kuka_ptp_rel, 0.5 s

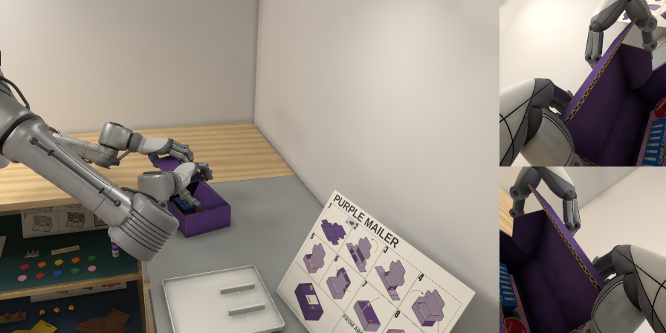R joints 42 44 -83 103 -41 -39 86, 606 -31 132, 61 17 -78, 52 65 55, 70, tips 12 8 133, 25 96 135, 7 94 135, -12 94 131. L joints 12 39 -46 110 -19 -26 40, 603 131 131, 61 -13 -78, -57 61 -55, 69, tips 12 -9 133, 25 -94 136, 7 -94 135, -12 -94 131. Torso joints 834. Base. Camera 131 -1231 817, 43 80 -43, 89 -46 3

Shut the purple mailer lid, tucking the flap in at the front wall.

R: PTP_REL {A1 4.79, A2 6.93, A3 -1.52, A4 14.74, A5 8.70, A6 -7.64, A7 -5.83}
R: GRIP(67.4)
R: SET_thumb({thumb_x -0.3, thumb_y -2.6, thumb_z 0.7})
R: SET_index({index_x -0.3, index_y -0.8, index_z -0.1})
L: PTP_REL {A1 -3.49, A2 -4.30, A3 4.46, A4 -5.36, A5 -5.68, A6 7.36, A7 -1.06}
L: GRIP(66.4)
L: SET_index({index_x 0.9, index_y 1.1, index_z -0.1})
SET_torso({t1 -1.8})
